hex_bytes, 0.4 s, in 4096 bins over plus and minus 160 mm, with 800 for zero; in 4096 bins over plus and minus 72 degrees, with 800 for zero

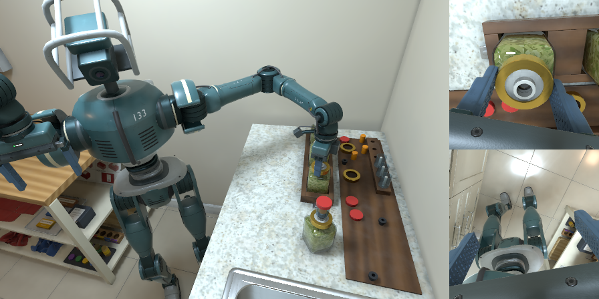R -436 365 426, 0 100 0, -96 0 -29, 110. L 262 634 674, 0 100 0, 54 0 84, 59. Base. Camera 761, -7 61 79, 99 11 0

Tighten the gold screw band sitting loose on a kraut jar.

8008008008008008000008007FF80D800801896917800800800
